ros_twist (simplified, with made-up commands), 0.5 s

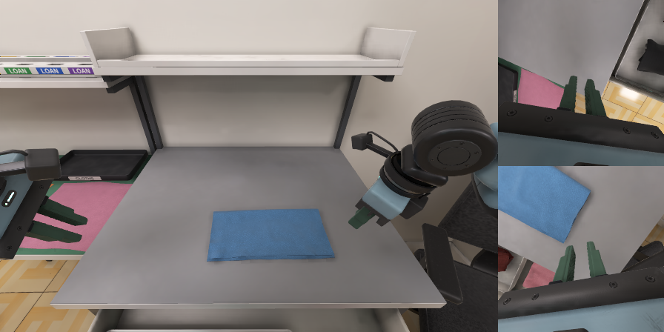R 511 -220 223, 23 11 -97, 68 -73 8, 21. L 439 267 284, 37 -12 -92, -93 -7 -36, 15. Base. Head 0 36. Camera 243 0 542, 81 0 -59, 0 -100 0

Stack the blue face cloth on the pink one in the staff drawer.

right_twist: {linear: {x: 0.032, y: 0.011, z: 0.000}, angular: {x: 0.07, y: 0.17, z: -0.39}}
right_gripper: {position: 0.024}
left_twist: {linear: {x: -0.011, y: 0.055, z: 0.025}, angular: {x: 0.04, y: 0.05, z: 0.00}}
left_gripper: {position: 0.015}
cmd_vel: {linear: {x: 0.000, y: 0.000}, angular: {z: 0.000}}
head: {pan: 0.00, tilt: 0.00}
